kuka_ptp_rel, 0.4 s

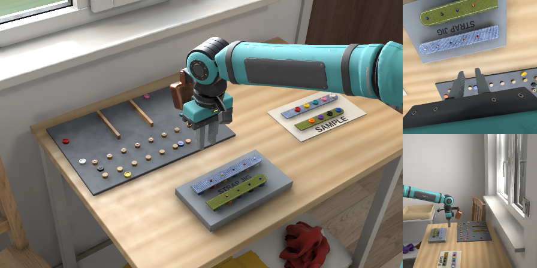R joints 0 -2 111 0 71 16, 621 -1 94, 0 0 -100, 29 96 0, 25. Base. Camera 91 809 923, 43 -64 -64, -81 -59 4

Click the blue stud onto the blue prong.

PTP_REL {A1 0.76, A2 2.29, A3 -2.24, A4 -0.13, A5 -0.53, A6 15.50}
